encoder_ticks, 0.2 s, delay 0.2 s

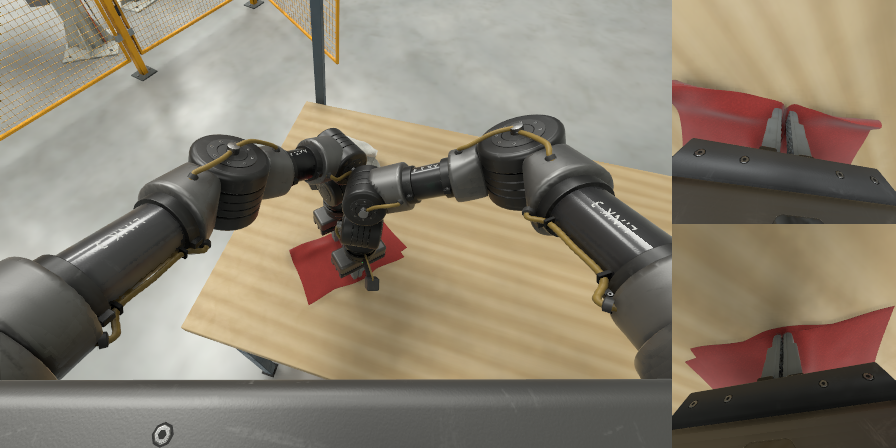R joints 71 3 -116 82 -61 -16 142, 438 -49 14, 1 0 -100, -47 88 0, 2. L joints 67 -13 -111 37 -63 -2 -9, 544 -7 14, 1 0 -100, 46 -89 0, 9. Torso joints 866. Base. Head 0 58. Camera 116 0 747, 53 0 -85, 0 -100 0
2854,2082,727,2985,1357,1868,3661,2,2816,1897,789,2466,1327,2028,1949,9,866,0,0,2048,2047,2708

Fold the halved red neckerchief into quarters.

2853,2082,726,2981,1358,1869,3659,1,2814,1897,788,2462,1329,2028,1947,5,865,0,0,2048,2047,2708
